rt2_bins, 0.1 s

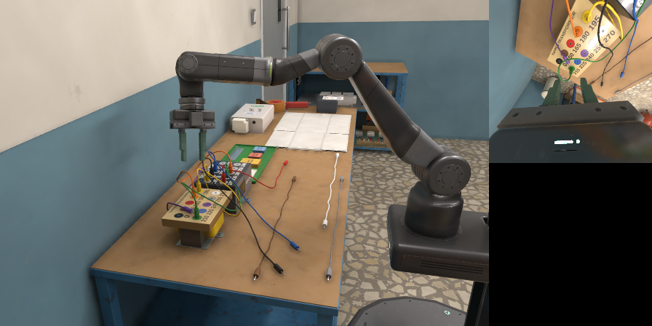R 700 208 240, -7 33 -94, -79 -59 -15, 38. Base. Camera 294 1139 628, 25 -89 -38, -96 -26 -3

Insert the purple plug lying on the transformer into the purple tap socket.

0 132 131 126 138 143 116 167 128 128 128
